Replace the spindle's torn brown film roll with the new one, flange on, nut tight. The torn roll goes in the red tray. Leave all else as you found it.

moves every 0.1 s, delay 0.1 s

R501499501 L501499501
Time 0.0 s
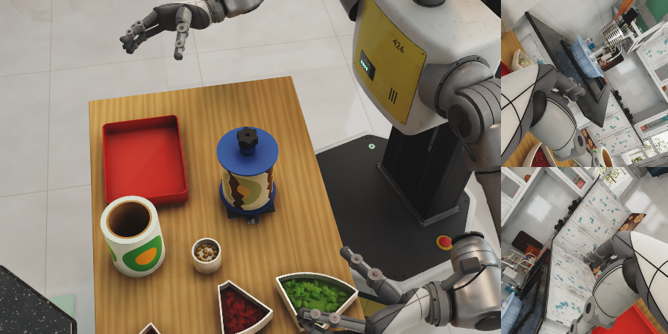C553 R450718491460512409410513541103t509490633i525612635m507613635r489613631e473744601 L529714358417499555555490583104t509510633i525388635m507387635r489387631e636780380

B496501500
B486505500
B472510500
R504497501 B459514500
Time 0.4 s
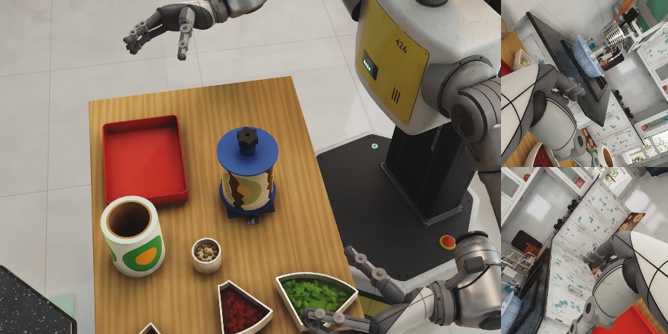C553 R453719492460512409410513541103t509490633i525612635m507613635r489613631e475744601 L532714358417499556555489583104t509510633i525388635m507387635r489387631e639780380

B450516500
B445518500
B445519500
B448518500
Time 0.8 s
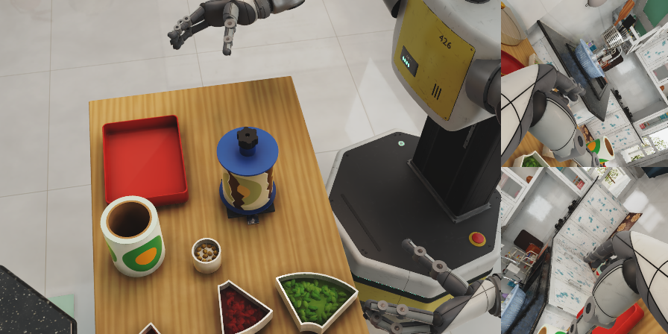C553 R477718495460512409410513541103t509490633i525612635m507613635r489613631e497744604 L556714361417499556555490583104t509510633i525388635m507387635r489387631e661780383

B455515500
B466511500
B479507500
hold
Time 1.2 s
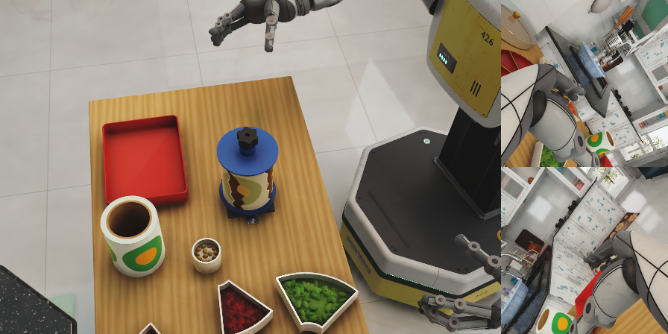C553 R496718497460512409410513542103t509490633i525612635m507613635r489613631e517744607 L575714363417499555555490583104t509510633i525388635m507387635r489387631e681780385

hold
hold
hold
hold
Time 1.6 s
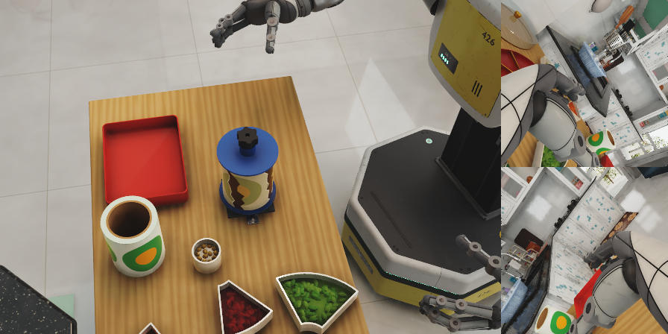C553 R495719497460512409410513541103t509490633i525612635m507613635r489613631e519744607 L575714363417499555555490583104t509510633i525388635m507387635r489387631e683780386

hold
hold
hold
Li499500500m500503500
Li497500500m499521497r499514501
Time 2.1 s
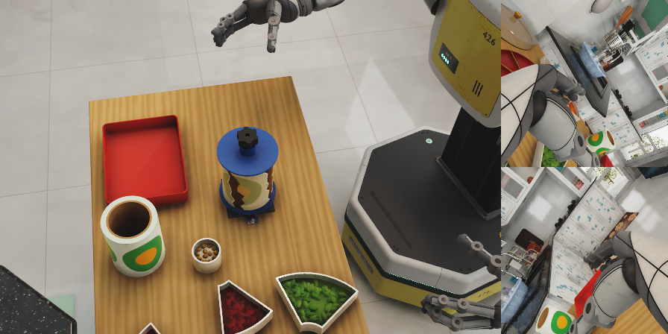C553 R496718497460512409410513541103t509490633i525612635m507613635r489613631e519744607 L575714363417499555555490583104t509510633i525388635m507388635r489387631e683780386

Li494500500m499551481r499542493
Li493500500m500559454r500565465
Lm501542451r501554446
Li497500500m501516465r502527452
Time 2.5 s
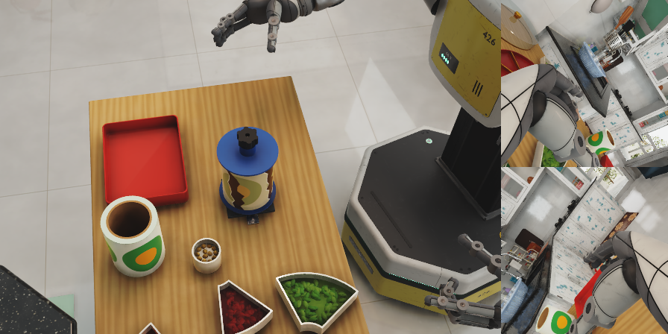C553 R496718497460512409410513541103t509490633i525612635m507613635r489613631e519744607 L575714363417499555555490583077t509510633i518388634m505446604r487444612e683780386

hold
Lm500500496r501501492
Lt500497501i499503501r500499495
L495498507496502500500t501494501i500507501m500500499r500499496
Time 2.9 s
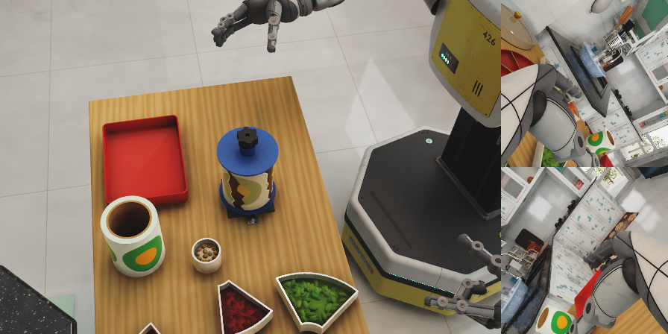C553 R496718497460512409410513541103t509490633i525612635m507613635r489613631e519744607 L575714363417499555555490583073t509510633i516388634m506453581r490458575e683780386

L488496515491504499500t501491501i500510501
L482495521487505498500t501490500i500511500
L478495525484507498500t502491500i500510500
L475494527482508498500t502491500i500510500
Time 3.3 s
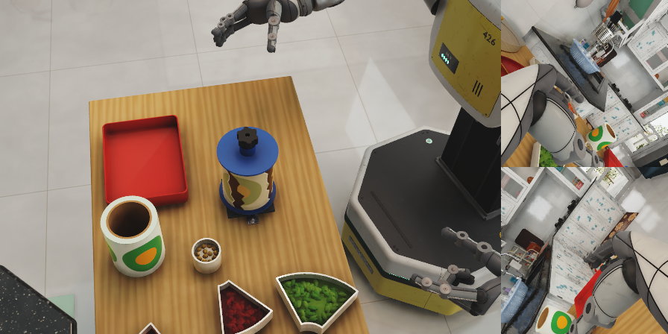C553 R496718497460512409410513542103t509490633i525612635m507613635r489613631e519744607 L569713370421509560560501580056t510499634i516400635m506453580r489456571e681777383

L475494528482507498500t502491500i500510500
L475494528482507498500t502490500i500511500
L476494528482508498500t502490500i500504500
L476494529483508497500i500505500
